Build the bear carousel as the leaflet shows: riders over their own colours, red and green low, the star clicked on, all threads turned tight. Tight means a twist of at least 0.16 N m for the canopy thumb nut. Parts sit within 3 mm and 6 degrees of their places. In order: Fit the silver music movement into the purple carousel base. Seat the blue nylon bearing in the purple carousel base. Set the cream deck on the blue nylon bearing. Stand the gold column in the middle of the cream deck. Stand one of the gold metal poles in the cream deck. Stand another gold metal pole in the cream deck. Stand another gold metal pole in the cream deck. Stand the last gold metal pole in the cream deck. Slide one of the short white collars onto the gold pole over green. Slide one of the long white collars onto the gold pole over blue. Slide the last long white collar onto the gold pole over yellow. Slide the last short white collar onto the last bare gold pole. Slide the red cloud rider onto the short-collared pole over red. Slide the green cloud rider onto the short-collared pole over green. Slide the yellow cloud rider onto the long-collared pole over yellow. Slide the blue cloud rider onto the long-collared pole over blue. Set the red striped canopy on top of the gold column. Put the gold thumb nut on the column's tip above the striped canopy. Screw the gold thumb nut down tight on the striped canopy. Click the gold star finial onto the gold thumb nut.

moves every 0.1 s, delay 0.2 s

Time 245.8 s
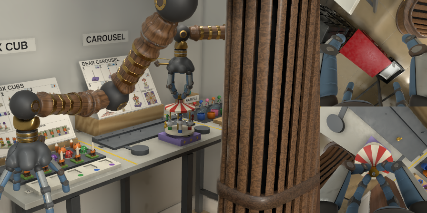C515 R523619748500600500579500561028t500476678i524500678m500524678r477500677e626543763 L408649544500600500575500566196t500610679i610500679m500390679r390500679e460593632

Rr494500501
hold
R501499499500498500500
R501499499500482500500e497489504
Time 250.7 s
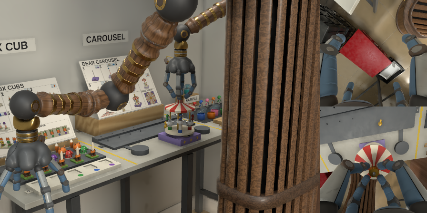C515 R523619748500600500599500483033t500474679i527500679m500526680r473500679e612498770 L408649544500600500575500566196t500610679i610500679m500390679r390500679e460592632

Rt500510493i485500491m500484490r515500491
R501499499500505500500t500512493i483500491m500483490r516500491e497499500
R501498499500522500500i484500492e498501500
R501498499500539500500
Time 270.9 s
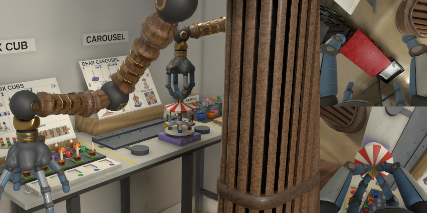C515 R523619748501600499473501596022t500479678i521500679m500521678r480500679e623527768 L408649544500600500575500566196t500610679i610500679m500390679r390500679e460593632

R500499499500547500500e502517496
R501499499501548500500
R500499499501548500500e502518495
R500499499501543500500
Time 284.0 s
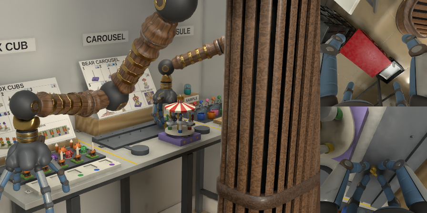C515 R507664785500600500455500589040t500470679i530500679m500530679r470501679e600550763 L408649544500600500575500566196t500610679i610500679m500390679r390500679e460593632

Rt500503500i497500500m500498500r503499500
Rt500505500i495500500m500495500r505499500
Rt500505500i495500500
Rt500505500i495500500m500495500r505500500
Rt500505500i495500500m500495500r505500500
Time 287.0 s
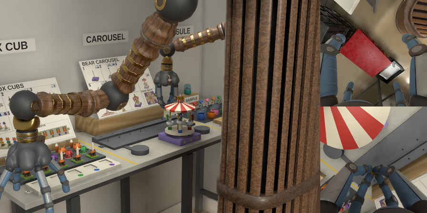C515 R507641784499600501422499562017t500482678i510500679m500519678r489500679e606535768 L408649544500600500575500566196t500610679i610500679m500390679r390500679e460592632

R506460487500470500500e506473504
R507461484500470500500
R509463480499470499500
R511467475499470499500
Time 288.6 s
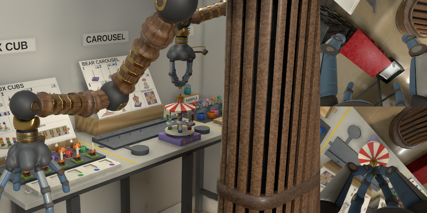C515 R523604748499600500430499429017t500482678i510500679m500519678r489500679e622507769 L408649544500600500575500566196t500610679i610500679m500390679r390500679e460593632

R501513499500500496500
R500512499500501497500
R500509500
R501507499500500500500
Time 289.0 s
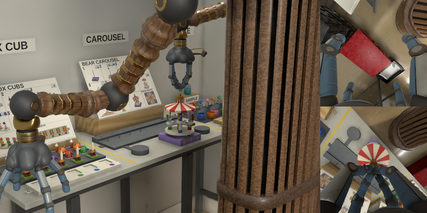C515 R523608748503600500429502429017t500482678i510500679m500519678r489500679e620508770 L408649544500600500575500566196t500610679i610500679m500390679r390500679e460593632

R501506499
hold
Rt500514492i478499485m500480489
hold
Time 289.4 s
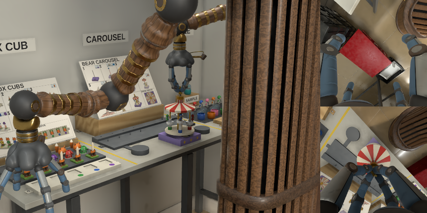C515 R523611748503600500429502429017t500482678i510500679m500519678r489500679e619511770 L408649544500600500575500566196t500610679i610500679m500390679r390500679e460593632

hold
R501502499
R501504499500500501500
R501505499
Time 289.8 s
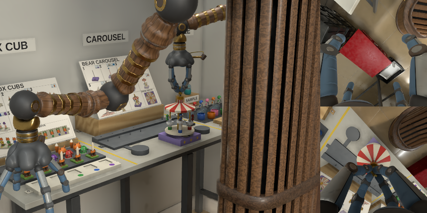C515 R523611748503600500429502429017t500482678i510500679m500519679r489500679e619511770 L408649544500600500575500566196t500610679i610500679m500390679r390500679e460593632

R501505499500500501500
R501505499
R501507499
R501507499
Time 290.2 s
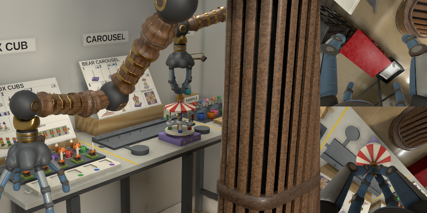C515 R523613748502600500429501429017t500482678i510500679m500518679r489500679e619512770 L408649544500600500575500566196t500610679i610500679m500390679r390500679e460593632

R502506499500500500500
R502502499i478500486m500479487e498500500
R501498499e497497500
R501496499e498497500 Le501499501
R501495499e499496501
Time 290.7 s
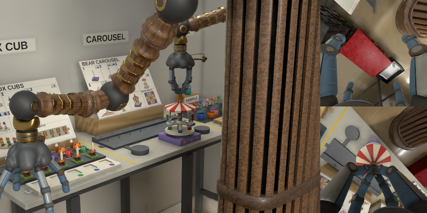C515 R523613748501600500429501429017t500482678i510500679m500518678r489500679e620512770 L408649544500600500575500566196t500610679i610500679m500390679r390500679e460593632

R501494499e499498500 Le499503501
hold
hold
hold
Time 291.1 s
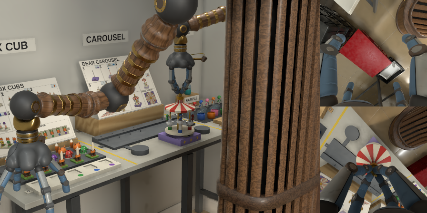C515 R523613748502600500429501429017t500481678i510500679m500518678r489500679e620512770 L408649544500600500575500566196t500610679i610500679m500390679r390500679e460593632

hold
hold
R500496499
R501498499t500511494i483500490m500484491r517500490
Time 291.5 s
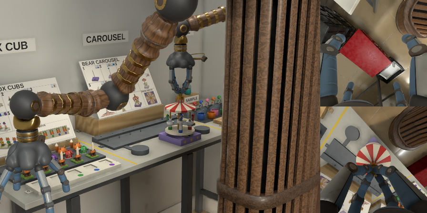C515 R523613749502600500429501429017t500481679i510499679m500518678r489499679e620511770 L408649544500600500575500566196t500610679i610500679m500390679r390500679e460592632

Rt500504498i494500497m500494497r506500497
Rt500499500i501500500m500501500r499500500
Rt500499500i502500500m500501500r498500500
Rt500499500i502500500m500502500r498500500
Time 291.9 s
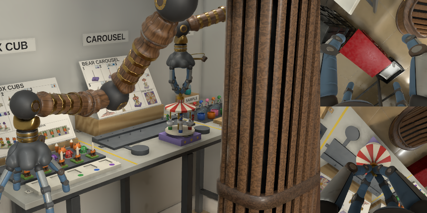C515 R523613749502600500429501429019t500481679i511499679m500519679r489499679e620512770 L408649544500600500575500566196t500610679i610500679m500390679r390500679e460592632

Rt500498499i502500499m500502499r498500499
Rt500495499i507500500m500506500r493500500
Rt500490499i515501500m500509500r485501500
Rm500507501
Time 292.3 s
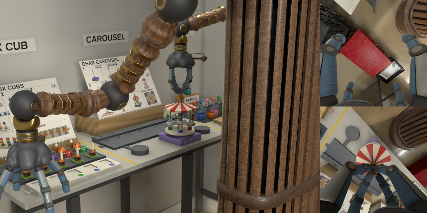C515 R523612749502600500429501429024t500478679i513499679m500521678r487499679e620511770 L408649544500600500575500566196t500610679i610500679m500390679r390500679e460592632

Rt500497500m500503500
Rt500502500
hold
hold
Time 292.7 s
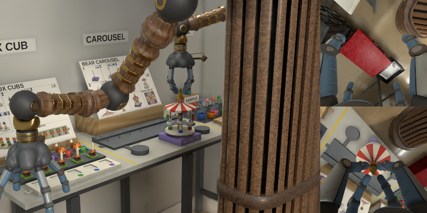C515 R523612749502600500429501429040t500469678i526500679m500528679r474500679e620511770 L408649544500600500575500566196t500610679i610500679m500390679r390500679e460592632

hold
R500489499
R500477499
R501471498
R503470497e502482499
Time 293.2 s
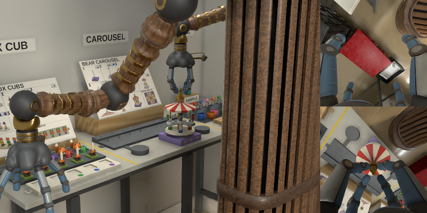C515 R523612748502600500429501429036t500472678i528500679m500528679r472500679e620510770 L408649544500600500575500566196t500610679i610500679m500390679r390500679e460592632

R508473492e506482499
R515478485e511486497 Le501498501
R524483476e517488496
R531488469e522492495
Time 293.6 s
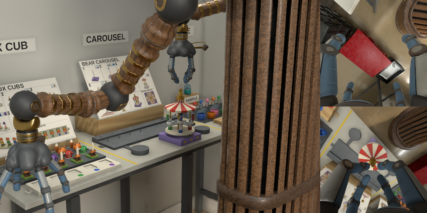C515 R525598747502600500429501429036t500472678i528500679m500528679r472500679e623503769 L408649544500600500575500566196t500610679i610500679m500390679r390500679e460592632

R531490470e519493494
R528496472e516496495
R520501479
R513504486
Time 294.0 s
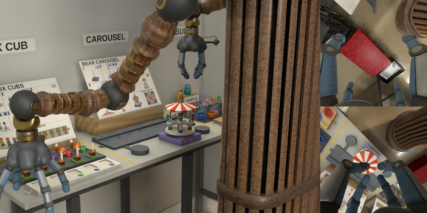C515 R537592735501600501429501429036t500472678i528500679m500528679r472500679e632498767 L408649544500600500575500566196t500610679i610500679m500390679r390500679e460592632

R506504493
hold
R501500499
hold
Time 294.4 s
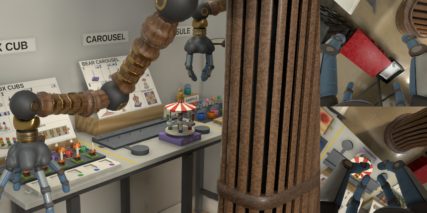C515 R543593729501600500429501429036t500472678i528500679m500528679r472500679e636498766 L408649544500600500575500566196t500610679i610500679m500390679r390500679e460592632

hold
hold
hold
hold
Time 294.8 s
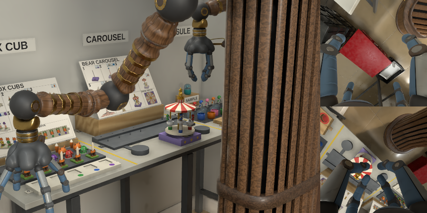C515 R543594729502600500429501429036t500472678i528500679m500528679r472500679e636498766 L408649544500600500575500566196t500610679i610500679m500390679r390500679e460592632

hold
hold
hold
hold
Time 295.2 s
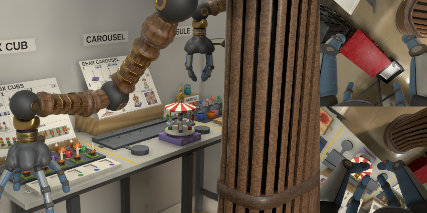C515 R543594729502600500429501429036t500472678i528500679m500528679r472500679e636498766 L408649544500600500575500566196t500610679i610500679m500390679r390500679e460592632

done
